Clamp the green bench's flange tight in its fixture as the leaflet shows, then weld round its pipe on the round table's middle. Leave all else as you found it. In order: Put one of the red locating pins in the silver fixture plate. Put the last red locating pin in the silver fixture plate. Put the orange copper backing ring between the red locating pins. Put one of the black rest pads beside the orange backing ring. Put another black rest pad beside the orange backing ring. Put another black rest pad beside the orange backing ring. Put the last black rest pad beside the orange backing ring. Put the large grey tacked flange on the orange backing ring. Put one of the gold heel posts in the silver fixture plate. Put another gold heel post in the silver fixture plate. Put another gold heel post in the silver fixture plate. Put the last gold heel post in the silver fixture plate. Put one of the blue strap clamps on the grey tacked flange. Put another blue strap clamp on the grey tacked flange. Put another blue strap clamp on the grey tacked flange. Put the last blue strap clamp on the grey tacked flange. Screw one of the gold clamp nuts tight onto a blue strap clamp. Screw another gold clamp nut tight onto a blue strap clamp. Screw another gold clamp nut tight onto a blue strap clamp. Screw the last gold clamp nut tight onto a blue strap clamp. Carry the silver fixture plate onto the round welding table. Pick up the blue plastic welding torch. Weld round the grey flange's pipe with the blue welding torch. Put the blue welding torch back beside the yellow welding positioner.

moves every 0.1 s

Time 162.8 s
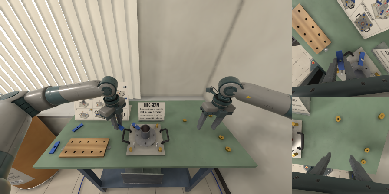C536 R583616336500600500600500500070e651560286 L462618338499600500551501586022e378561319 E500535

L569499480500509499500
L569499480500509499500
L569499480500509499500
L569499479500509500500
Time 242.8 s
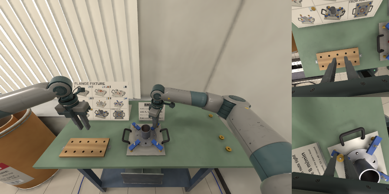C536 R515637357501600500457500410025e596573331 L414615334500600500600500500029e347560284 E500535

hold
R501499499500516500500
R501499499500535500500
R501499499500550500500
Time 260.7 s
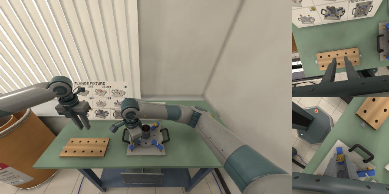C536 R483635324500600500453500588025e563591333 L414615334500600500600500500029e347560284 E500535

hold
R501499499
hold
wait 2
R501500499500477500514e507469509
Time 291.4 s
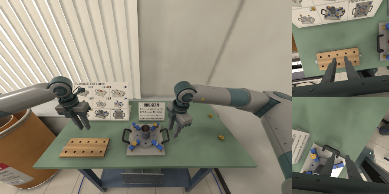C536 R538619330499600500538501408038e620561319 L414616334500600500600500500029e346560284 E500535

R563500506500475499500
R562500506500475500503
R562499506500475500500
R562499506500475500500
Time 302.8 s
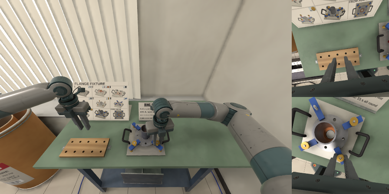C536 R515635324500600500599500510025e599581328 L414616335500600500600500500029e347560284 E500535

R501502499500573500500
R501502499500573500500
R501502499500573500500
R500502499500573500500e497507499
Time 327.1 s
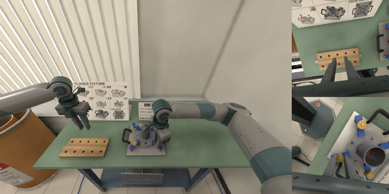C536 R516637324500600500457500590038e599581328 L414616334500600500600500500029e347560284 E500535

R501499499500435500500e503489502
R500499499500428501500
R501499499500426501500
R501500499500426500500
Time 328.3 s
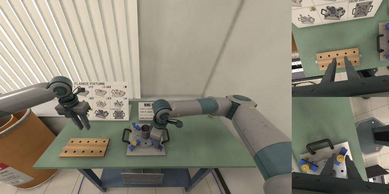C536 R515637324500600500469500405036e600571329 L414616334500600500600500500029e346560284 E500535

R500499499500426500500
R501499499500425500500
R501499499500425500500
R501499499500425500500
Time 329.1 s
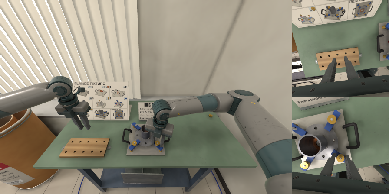C536 R515637324500600500597500476036e600565330 L414616334500600500600500500029e347560284 E500535

R501499499500425500500
R501499499500426500500
R501499499500426500500
R501499499500426500495e498490501
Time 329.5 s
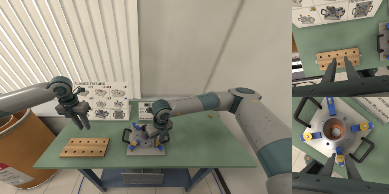C536 R515637324500600500584500555036e600563330 L414616334500600500600500500029e347560284 E500535

R501499499500425500500
R501499499500429500500
R501499499500448500500
R501499499500470500500
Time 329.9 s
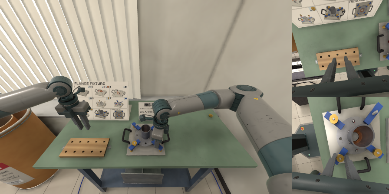C536 R515636324500600500522500597031e600560331 L414615334500600500600500500029e347560284 E500535

hold
hold
hold
hold
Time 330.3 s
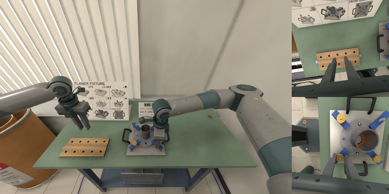C536 R515636324500600500512500599031e599559331 L414615334500600500600500500029e347560284 E500535

R501500499500521500485
R501500499500541500500
R501500499500559500500
R501500499500565500500
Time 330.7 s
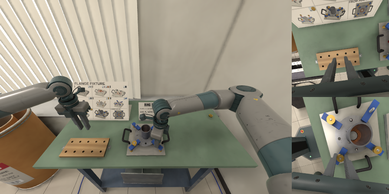C536 R515636324500600500544500590026e600561331 L414615334500600500600500500029e347560284 E500535

R501500499500567500500e501506499
R501500499500567500500
R501500499500567500500
R501500499500567500500
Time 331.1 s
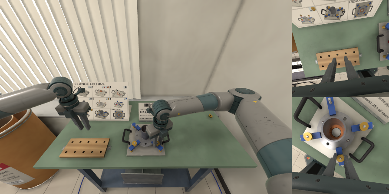C536 R515637324500600500593500537026e600564330 L414616334500600500600500500029e347560284 E500535

R501500499500567500500
R501500499500567500500e498505500
R501500499500567500500
R501500499500567500500
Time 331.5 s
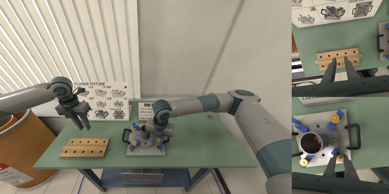C536 R515637324500600500594500465026e600565330 L414616334500600500600500500029e346560284 E500535

R501499499500567500500
R501499499500564500500
R500499499500547500500
R500499499500527500500
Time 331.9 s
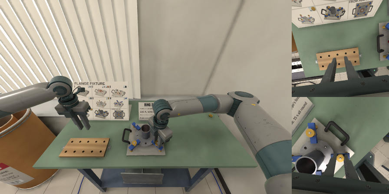C536 R516637324500600500550500414026e600568330 L414615334500600500600500500029e347560284 E500535

hold
hold
hold
hold
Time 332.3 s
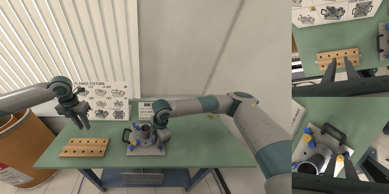C536 R515637324500600500542500409026e600568330 L414615334500600500600500500029e346560284 E500535

R500499499500515500500
R500499499500529500500
R500499499500541500500
R500499499500545500500
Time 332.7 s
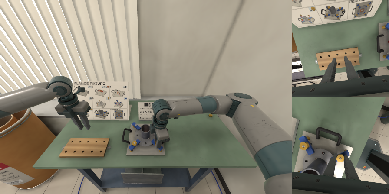C536 R515637324500600500514500401026e600569330 L414615334500600500600500500029e346560284 E500535

R500499499500547500500e502505499
R500499499500547501500
R500499499500548501500
R500499499500548501500
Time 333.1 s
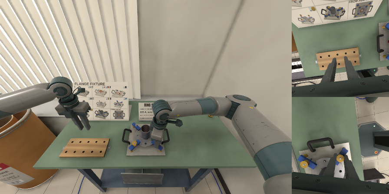C536 R515637324500600500463500407026e600571329 L414616334500600500600500500029e346560284 E500535

R500499499500548500500
R500499499500547500500e500504500
R500499499500547500500
R500499499500547500500
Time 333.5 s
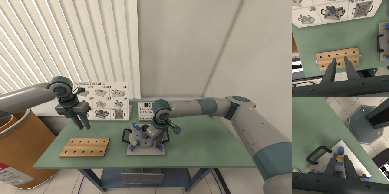C536 R515637324500600500422500438026e600573329 L414616334500600500600500500029e346560284 E500535

R500499499500548500500
R500499500501547500500
R501499499500493500500
hold
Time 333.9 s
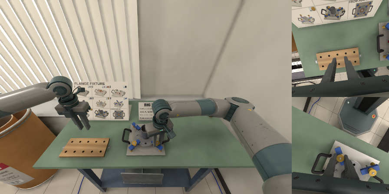C536 R515637324500600500406500465026e599574329 L414615334500600500600500500029e346560284 E500535

hold
hold
hold
R501499498500508500500
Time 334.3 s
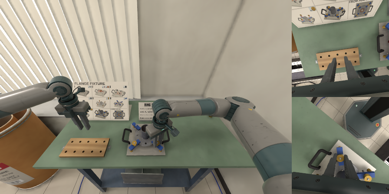C536 R516637324501600500414500449025e600574329 L414615334500600500600500500029e347560284 E500535

R501499498500519500500
R501499498500528500500
R501499499500531500500
R501499499500527500500
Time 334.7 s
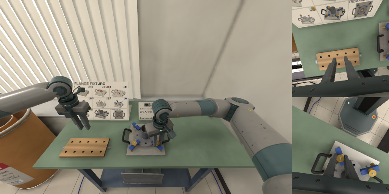C536 R515637324501600499404500473025e599575329 L414615334500600500600500500029e347560284 E500535

R501499499500521500500
hold
R501499499500507500514
R501499499500504500509
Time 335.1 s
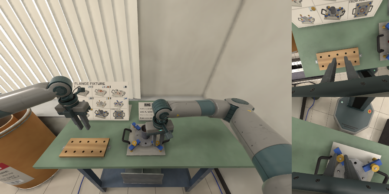C536 R516637324501600499401501486037e599576329 L414615334500600500600500500029e347560284 E500535

hold
hold
R501500499500497500500
R501500499500482500500e501495501
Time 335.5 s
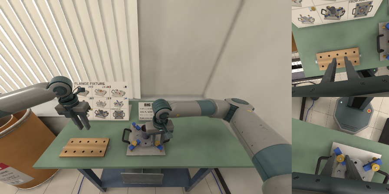C536 R516637324501600499401501486035e599576329 L414615334500600500600500500029e347560284 E500535

R501500499500465501500
R500499499500451501500
R501499499500444501500
R501499499500442500500
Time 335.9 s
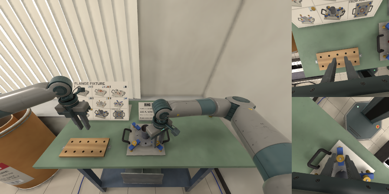C536 R516637324500600499421500439035e600573329 L414615334500600500600500500029e347560284 E500535

R501497499501444500500
R501489500501458500500
R502481500500473500500e503483502
R508477503500482500500e509481499
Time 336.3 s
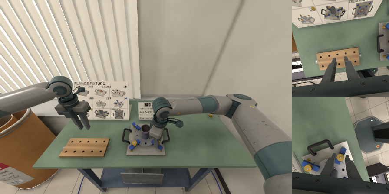C536 R516633324501600500455500410035e600570330 L414615334500600500600500500029e347560284 E500535

R515479507500484500500e515480496
R527485514500482500500e528487489
R537492519500479500500e535490484
R546496524500477500500e543495478
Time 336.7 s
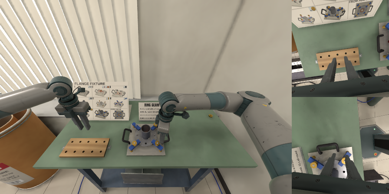C536 R524629329501600500475500403035e607565327 L414616334500600500600500500029e347560284 E500535

R550498527500475500500e545496475
R552499528500474500500e544497473
R553499528500474500500e542496472
R553500528500474500500
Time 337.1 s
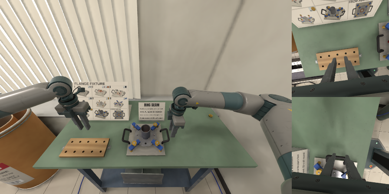C536 R540629338500600500503500400035e621564319 L414616334500600500600500500029e346560284 E500535

R553500528500474500503
R553499529500474500500
R553499529500474500500
R553499529500474499500
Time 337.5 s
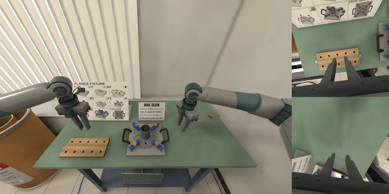C536 R556629347500600499531500405038e631563310 L413616334500600500600500500029e346560284 E500535

R553499528501474499500
R553499528501473499500
R553499528501473500500
R553499529500473500500
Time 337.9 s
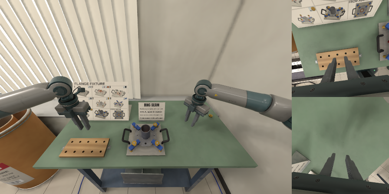C536 R573629357500600500557500418038e638562303 L413616334500600500600500500029e346560284 E500535

R553499529500474500503
R552499529501474500500e509494490
R552499528501474499500e507495492
R552499528501474499500
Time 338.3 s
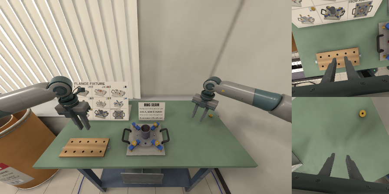C536 R589629366500600500578500438041e642561299 L413615334500600500600500500029e346560284 E500535

R553499528501474499500
R553499529501474500500
R553499529501473500500
R552499529501473499500
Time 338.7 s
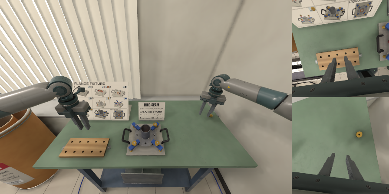C536 R606629376499600500593501463041e643560298 L413615334500600500600500500029e346560284 E500535

R552499528501473499500
R550500527500474499500
R548501526500475499500
R542509523501478499500
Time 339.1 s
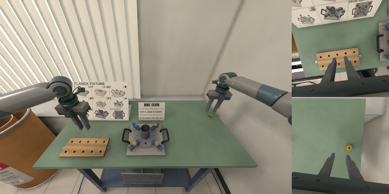C536 R622629385499600499600501490041e641560301 L413615334500600500600500500029e346560284 E500535

R535517520501481499500
R524524513
R514524507501493499500
R505518503
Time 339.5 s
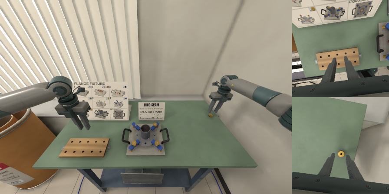C536 R630637389500600499600500504041e637563304 L413615334500600500600500500029e346560284 E500535

R502509500
hold
hold
hold
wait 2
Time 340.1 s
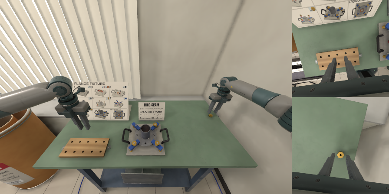C536 R630638389500600500600500504041e637564304 L413615334500600500600500500029e346560284 E500535

R499499499
R498499499
hold
hold
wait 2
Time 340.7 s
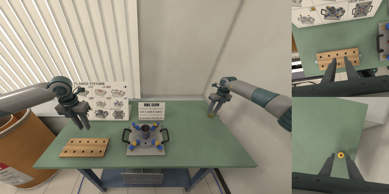C536 R630638389500600500600500504041e637564304 L413615334500600500600500500029e346560284 E500535

R500505498500502500500
R501511498500503500497
R502518498500503500500
R502521498500503501500
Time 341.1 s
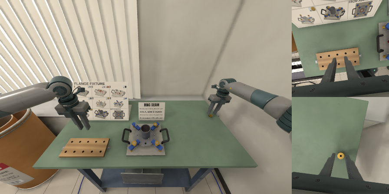C536 R630642389500600500600500502038e637566304 L413615334500600500600500500029e346560284 E500535

R501520499
R500516498
R500510499
R500504499500500500497
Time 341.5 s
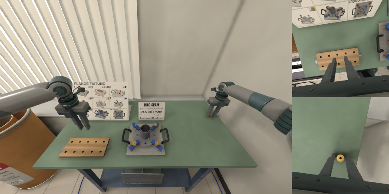C536 R630647389499600500600501500038e637568304 L413615334500600500600500500029e346560284 E500535

hold
R500499499500500499497
hold
R499499499501500500468
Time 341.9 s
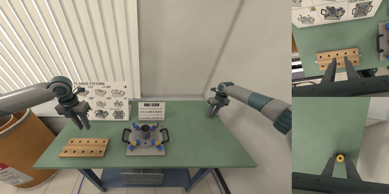C536 R631648389500600500600500500026e636569304 L413615334500600500600500500029e346560284 E500535

hold
hold
R500499499500500500500
hold
hold
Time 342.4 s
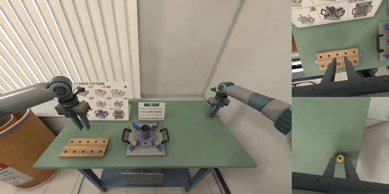C536 R630648389500600500600500500026e637569304 L413615334500600500600500500029e346560284 E500535

R500497499
R500491499
R500483499500499500500
R499471498500497500500
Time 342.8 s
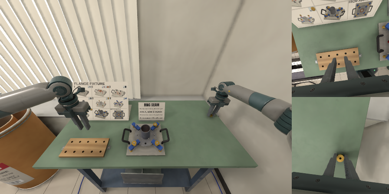C536 R630646389500600500600500500026e637568304 L413615334500600500600500500029e346560284 E500535

R499468498500495500500e501483500
R499475498e500484501
hold
hold
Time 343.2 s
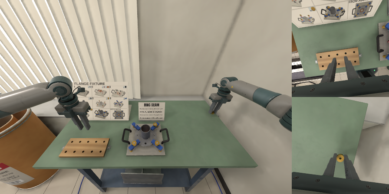C536 R630638389500600500600500505026e638563304 L413615334500600500600500500029e346560284 E500535

hold
hold
hold
R498488498500503500500
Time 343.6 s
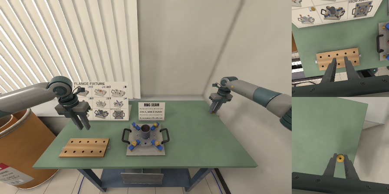C536 R630638389500600500600500505026e638563304 L413615334500600500600500500029e346560284 E500535

R495478498500505500500
R485464496500503500500
R472459493500500500500
R455464489500494500500
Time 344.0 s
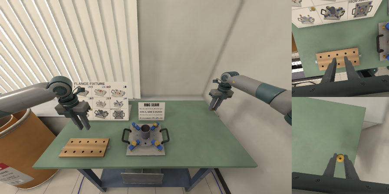C536 R625628388500600500600500502026e638559303 L413615334500600500600500500029e346560284 E500535

R443476486500490500500
R435488484500487500500
R431495484500485500500
R430498484499485501500
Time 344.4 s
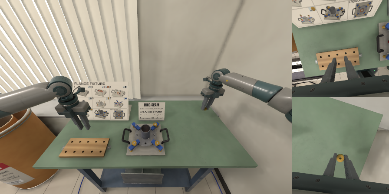C536 R605624383501600501599499516026e638557303 L413615334500600500600500500029e346560284 E500535

R429499484499484501500
R429499483499484501500
R429499483500484500500
R430499483500484500500e477498522
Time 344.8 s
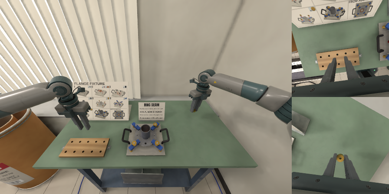C536 R583624378501600501594499533026e634558308 L413615334500600500600500500029e346560284 E500535

R430499483500484501500
R430499483499484501500
R430498484500484501500
R430499484500484500500
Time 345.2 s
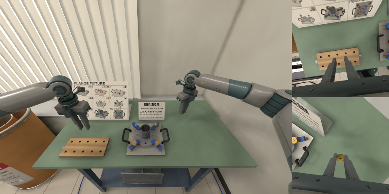C536 R561623374500600500587500549026e625557316 L413615334500600500600500500029e346560284 E500535

R430499484500484500500
R430499484500484500500
R430499484500484501500
R431499484500484501500
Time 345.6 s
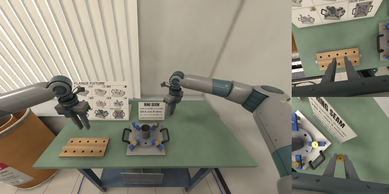C536 R538623369501600500577499564026e613557324 L414615334500600500600500500029e346560284 E500535

R431499483500484501500
R431499483500483501500
R430499483500483500500e445499522
R430499484500484500500e443498520
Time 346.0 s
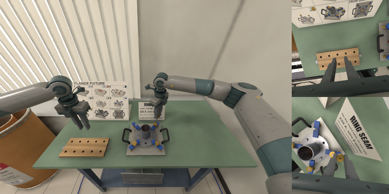C536 R516624364500600500564500577026e597558331 L414615334500600500600500500029e346560284 E500535

R431498484500484500500
R432499484500484501500
R433500484500484501500
R439504485500486501500
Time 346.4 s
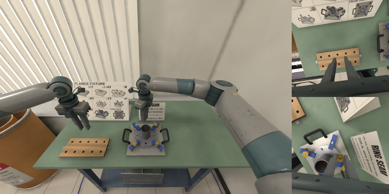C536 R494624359500600500550500587026e579558337 L414616334500600500600500500029e347560284 E500535

R447510487500487501500
R464516491
R479518494
R492514497
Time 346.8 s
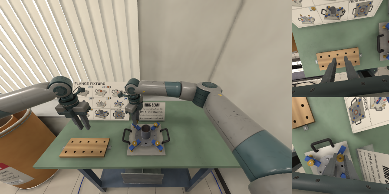C536 R483629356500600499542500591026e566560338 L414616334500600500600500500029e347560284 E500535

R498507498
R500502499501500500500
hold
hold
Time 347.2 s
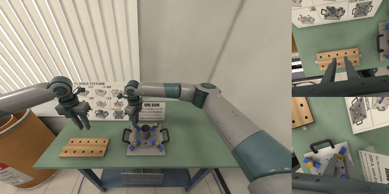C536 R482630356500600500542500591026e565562338 L414616334500600500600500500029e347560284 E500535

hold
hold
R502498499
R503498499
hold
